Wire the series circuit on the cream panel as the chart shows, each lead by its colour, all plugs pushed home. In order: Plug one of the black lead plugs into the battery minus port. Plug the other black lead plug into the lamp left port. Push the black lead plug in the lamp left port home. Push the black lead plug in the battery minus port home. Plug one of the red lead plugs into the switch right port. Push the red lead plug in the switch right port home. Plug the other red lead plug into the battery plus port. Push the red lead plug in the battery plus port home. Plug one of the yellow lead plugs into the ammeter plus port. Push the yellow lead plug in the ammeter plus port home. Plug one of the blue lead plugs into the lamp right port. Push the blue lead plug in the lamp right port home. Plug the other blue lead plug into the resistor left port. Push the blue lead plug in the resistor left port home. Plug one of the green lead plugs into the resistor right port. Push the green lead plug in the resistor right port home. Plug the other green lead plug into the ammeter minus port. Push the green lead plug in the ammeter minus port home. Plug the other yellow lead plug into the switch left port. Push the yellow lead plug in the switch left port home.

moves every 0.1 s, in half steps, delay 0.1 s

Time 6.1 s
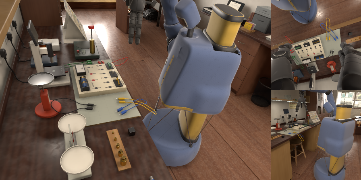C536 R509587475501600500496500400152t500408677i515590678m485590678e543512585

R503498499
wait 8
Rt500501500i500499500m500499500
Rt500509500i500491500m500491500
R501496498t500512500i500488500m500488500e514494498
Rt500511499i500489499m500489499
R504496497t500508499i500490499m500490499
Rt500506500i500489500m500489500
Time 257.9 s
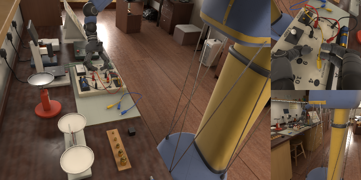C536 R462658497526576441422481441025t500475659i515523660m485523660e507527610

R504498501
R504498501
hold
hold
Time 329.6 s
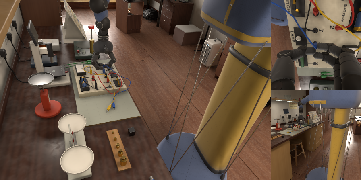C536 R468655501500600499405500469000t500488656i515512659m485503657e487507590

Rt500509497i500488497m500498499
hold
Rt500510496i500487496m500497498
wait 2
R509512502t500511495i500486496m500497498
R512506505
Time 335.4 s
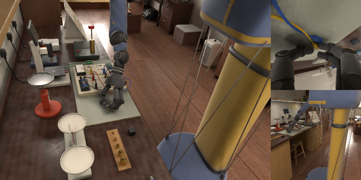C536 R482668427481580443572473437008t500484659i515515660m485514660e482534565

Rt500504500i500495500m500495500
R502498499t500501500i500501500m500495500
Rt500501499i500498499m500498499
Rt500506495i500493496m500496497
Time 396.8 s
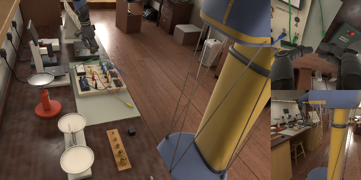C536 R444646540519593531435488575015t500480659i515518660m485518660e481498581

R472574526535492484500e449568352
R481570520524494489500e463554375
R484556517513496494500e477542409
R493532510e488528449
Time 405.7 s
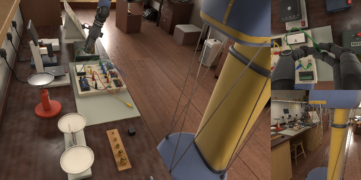C536 R438644527456587477484518597000t500491658i515515660m485501657e519504628

R505502472477508544500e534550518
R507504471480508539500e513548501
R509510466485504529500
R512516468491502519500
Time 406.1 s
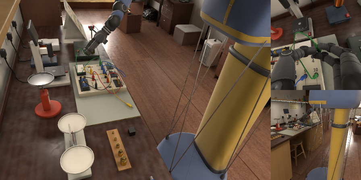C536 R438645521434568469484527595000t500492658i515515660m485501657e522513628

R512522468495500512500m500493496
R513524472496500507500
R512522476
R509520479t500510494i500486493m500496497
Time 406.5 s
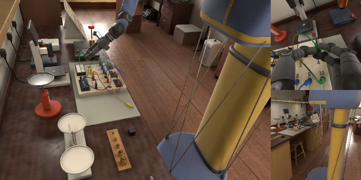C536 R440650515430563467482530594000t500491658i515515660m485501657e520520624

R509520481501500502500t500506496i500489495m500498499
R506514486t500507496
Rt500509495i500487494m500496498
R503500497t500510494i500486493m500495497
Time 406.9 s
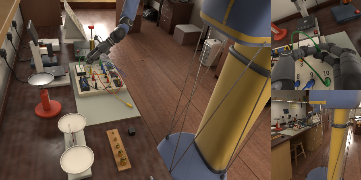C536 R441654511429562466481529594000t500491658i515515661m485502658e518523622

hold
hold
R502496499t500507496i500489494m500498499
R502498499499500502500t500506496
R504502499496500507500
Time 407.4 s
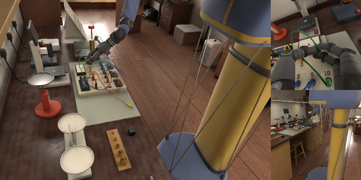C536 R441654511429562466481529594000t500491659i515515661m485501658e518524622

R504506499494500508500t500508495i500488494m500497498
R502506499495500505500t500510494i500487493m500496497
R501504498t500511493i500488494m500495497
R503504497
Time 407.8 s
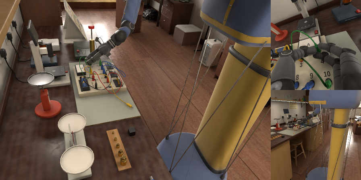C536 R442656511427558464480532593000t500491658i515515661m485501658e518527621

R504504499t500510494m500496498
R504504501t500507496i500491496m500499499
R504502501
R504502499m500498499
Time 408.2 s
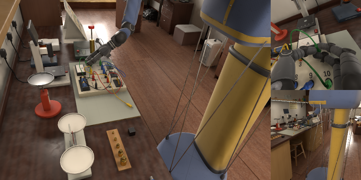C536 R442657511427558464480532593000t500491659i515515661m485502658e518527621

R504502499t500509494i500489495m500496498
R506502500t500510493i500488494m500495497
R507502502t500512492i500487493m500494496
R509500504t500513491i500485493m500493496
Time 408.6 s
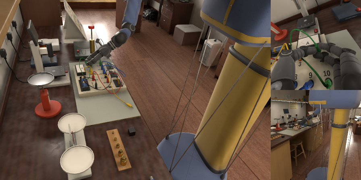C536 R442657511426558464480532593000t500491658i515515661m485501658e518528620

R510500506501500498500t500515490i500484492m500492495
R512500505503500497500t500516489i500483491
R510496506503500495500t500514490i500484492m500493496
R510496506504500493500t500516489i500483491m500492495
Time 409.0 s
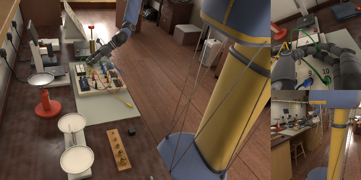C536 R443658512427559465480531593000t500491659i515515661m485500657e519527621

R510498506504500491500
R512498505506500490500
R512500505507500488500
R511504501508500483500e489476499
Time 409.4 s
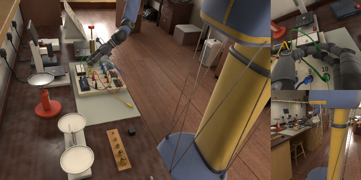C536 R444657513431564467482530594000t500491659i515515662m485500658e519523623

R508504500508500483500e486476495
R509504502
hold
hold
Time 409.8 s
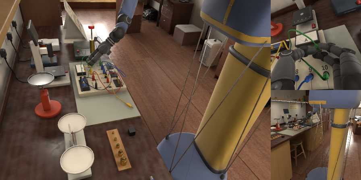C536 R444657513436570469485528595000t500491659i515515662m485500658e517520622

hold
hold
hold
R511502501502500493500
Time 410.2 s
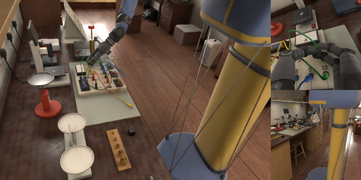C536 R444657513436570469485528595000t500491659i515515662m485500658e517520622

R513498501505500488500
R511500501505500488500
R511502501506498490500
R513504501504498491500
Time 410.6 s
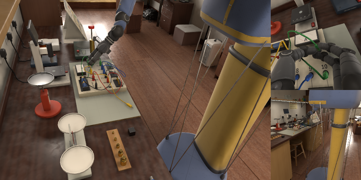C536 R444657514439574471486526595000t500491659i515515662m485500658e516518622

R513508501502500493500
hold
hold
hold
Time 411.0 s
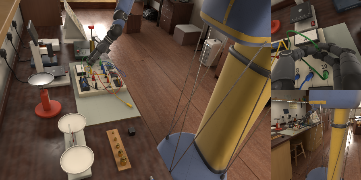C536 R444657514441576471486525596000t500491659i515516662m485500658e516517622

hold
R511502501
R511500501
R509500502501500498500
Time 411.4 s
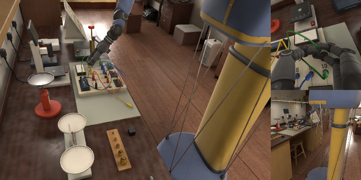C536 R445657514442576472486525596000t500491658i515516662m485500658e516517622

hold
R510500499
hold
hold
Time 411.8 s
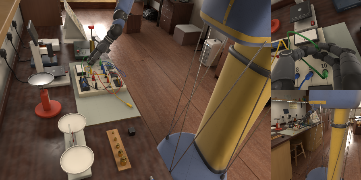C536 R445657514442576472486525596000t500491659i515516662m485500658e516517622

R506500498497500505500
R504498499494500514500
R504498501491500519500
R504500501491500519500
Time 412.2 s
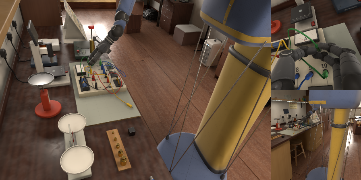C536 R445657514437572470485527595000t500491659i515516662m485500658e518520623

R504500499493500512500
R504502499
hold
R504504499501500502500
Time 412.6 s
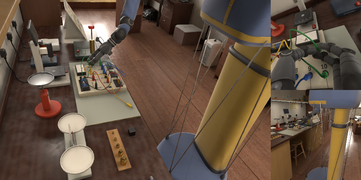C536 R445657514433566467483529594000t500491658i515515662m485500658e519522623

R504506499
R504508499
hold
hold
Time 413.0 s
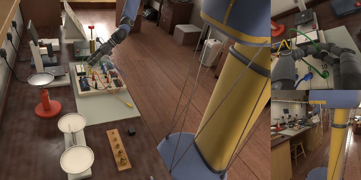C536 R445657513432566467482529594000t500491658i515515661m485500658e519523623

hold
R502500499
R501492498
R497490490
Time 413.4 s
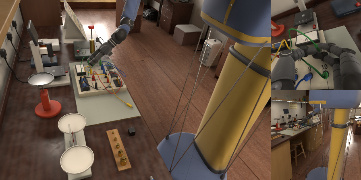C536 R445657514432566467482529594000t500491658i515515662m485500658e519523623

R491488484t500515490i500483491m500493495e487494491
R494490485t500512492i500486493m500496497
Rt500508495i500489495m500498499
Ri500490495m500499499
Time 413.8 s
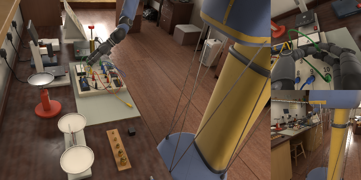C536 R444656511432566467483529594000t500491659i515515662m485500658e517522622

hold
hold
hold
R500498500
R501500502
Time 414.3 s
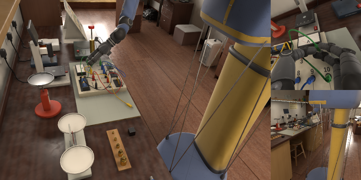C536 R444656511432566467483529594000t500491659i515516662m485501658e517522622

R502502501
R504504501
R504504499
R502502499
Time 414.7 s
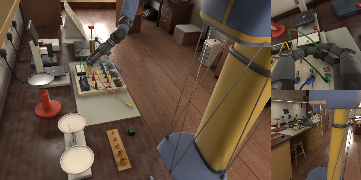C536 R444657512432566467483529594000t500491659i515516662m485501658e517523621

R502502499
hold
R504502501
R505500503
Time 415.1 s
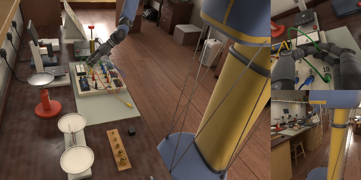C536 R444658512432566467483529594000t500491659i515515662m485501658e517523621

R508500506501500498500i500489494m500497498
R508500506503500495500t500510494i500487494m500496498
R508500506504500493500t500512493i500486493m500494497
R507502504504500491500t500514491i500485492m500493496
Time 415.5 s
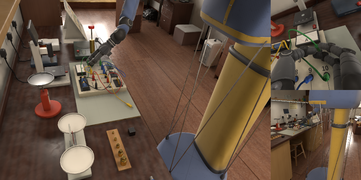C536 R444658513434567468483528594000t500491659i515516662m485501658e517522622

R507506502504500493500t500515490i500483491m500493495
R506506500503500495500t500517488i500482489m500492494
Ri500482490
hold
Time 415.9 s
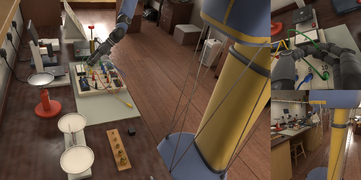C536 R444658513436570469484527595000t500491659i515516662m485500658e517520622

hold
R509500502501500498500
R509500504501500496500
R509500504503500495500
